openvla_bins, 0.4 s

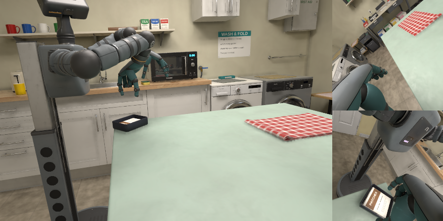R -150 -70 841, 6 97 23, -78 -10 62, 47, tips 15 4 124, 15 90 124, 6 44 74, -10 41 66, -21 39 59. L -53 -172 1017, 5 97 25, -97 10 -20, 96, tips 15 12 123, 21 -106 124, 4 -106 125, -13 -107 122, -28 -104 102. Camera 1149, -6 -97 -24

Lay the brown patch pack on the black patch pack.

done
